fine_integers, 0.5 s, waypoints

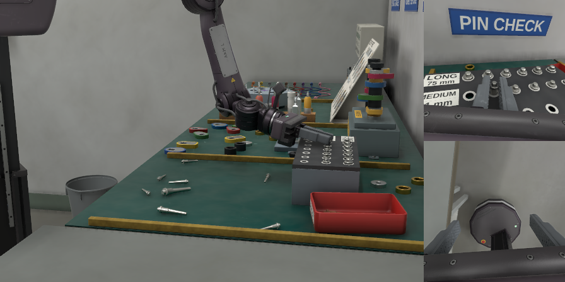R 404 -215 1004, 0 0 -100, -41 -91 0, 110. L 408 675 1014, 85 49 -20, 50 -87 -1, 13. Base. Camera 1348 -226 1311, -83 51 -23, 53 85 -1
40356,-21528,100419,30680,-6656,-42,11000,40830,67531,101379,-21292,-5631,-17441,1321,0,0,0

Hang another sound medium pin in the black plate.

40358,-21508,100416,30680,-6655,-48,11000,40744,67520,100893,-21245,-5725,-17390,2858,3,11,-4
